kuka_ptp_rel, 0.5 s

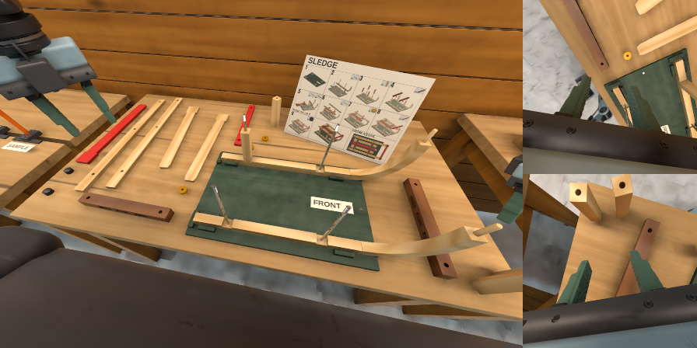R joints 139 65 -114 90 -84 106 -7, 454 -485 175, -33 -18 -93, -50 87 0, 54. L joints 156 71 -103 111 -71 106 92, 420 384 310, 0 0 -100, 77 -64 0, 52. Torso joints 379. Base. Head 10 52. Camera 198 14 514, 60 11 -79, 18 -98 0

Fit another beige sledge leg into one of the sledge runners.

R: PTP_REL {A1 -0.16, A2 -0.39, A3 -0.02, A4 -0.41, A5 0.08, A6 -0.05, A7 -0.05}
L: PTP_REL {A1 -0.21, A2 -0.15, A3 -0.12, A4 -0.42, A5 -0.14, A6 -0.14, A7 -0.32}
SET_base({forward -104.6, left -17.4, turn_left 0.12})
